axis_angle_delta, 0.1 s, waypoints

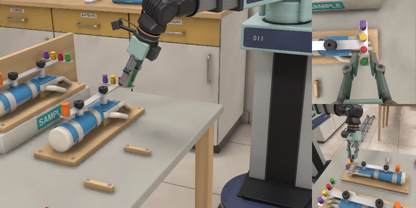R 595 -322 104, 0 -45 -89, -100 0 0, 25. Camera 1678 292 516, -84 -41 -37, -43 90 -2

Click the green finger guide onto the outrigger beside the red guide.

position: 0.2 0.9 2.4; rotation: 0.31 0.94 0.13 0.2
